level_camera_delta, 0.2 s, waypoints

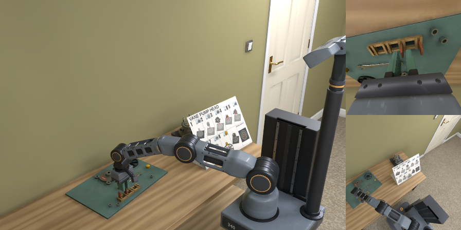R -256 1034 1365, -1 100 0, -60 0 -80, 16. Base. Camera 1097, -1 43 90, 100 2 0

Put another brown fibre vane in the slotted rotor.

R500500500500500500484
